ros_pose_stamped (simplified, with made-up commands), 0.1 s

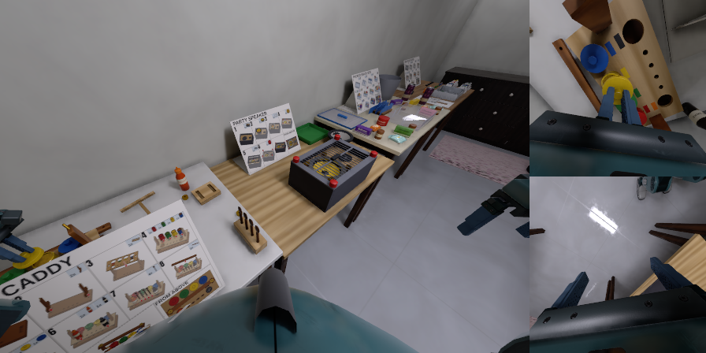R 325 -462 283, 0 0 -100, 0 100 0, 110. L 292 648 143, 0 -1 -100, -100 -9 0, 14. Base. Camera 113 4 606, 74 3 -67, 4 -100 0
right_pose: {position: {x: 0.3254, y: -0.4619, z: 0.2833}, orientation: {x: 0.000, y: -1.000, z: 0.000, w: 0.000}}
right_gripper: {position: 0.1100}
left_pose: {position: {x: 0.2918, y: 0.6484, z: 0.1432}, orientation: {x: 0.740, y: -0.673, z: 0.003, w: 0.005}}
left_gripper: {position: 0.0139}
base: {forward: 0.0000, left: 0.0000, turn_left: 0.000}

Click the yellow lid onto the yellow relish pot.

right_pose: {position: {x: 0.3250, y: -0.4622, z: 0.2833}, orientation: {x: 0.000, y: -1.000, z: 0.000, w: 0.000}}
left_pose: {position: {x: 0.3036, y: 0.6528, z: 0.1342}, orientation: {x: 0.739, y: -0.673, z: 0.003, w: 0.001}}
left_gripper: {position: 0.0002}
base: {forward: 0.0000, left: 0.0001, turn_left: 0.000}
